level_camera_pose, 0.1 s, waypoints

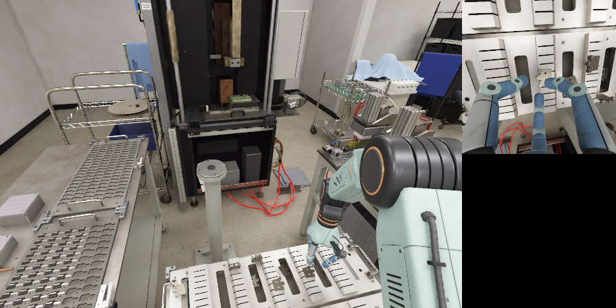R 276 685 421, -10 97 -21, -92 -1 39, 29, tips 0 -29 147, 17 10 147, -17 10 147. Base. Camera 1550, 0 54 84, 100 0 0
R569671355490597479408499539029t500500500i500500500m500500500 B500500500

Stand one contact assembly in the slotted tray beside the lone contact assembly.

R570671355484596477411496546019t500507499i495497498m506496498 B501500500
